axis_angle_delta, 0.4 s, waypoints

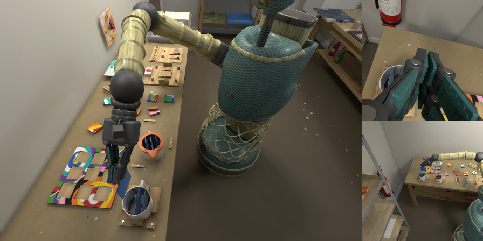R 915 167 238, 56 49 -67, 66 -75 1, 1. Base. Camera 902 419 682, -41 -50 -76, -78 63 1

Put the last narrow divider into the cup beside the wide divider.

position: 1.0 2.4 -3.3; rotation: 0.07 -0.11 0.99 4.6; gripper: 0.0
base: 0.0 0.0 0.0
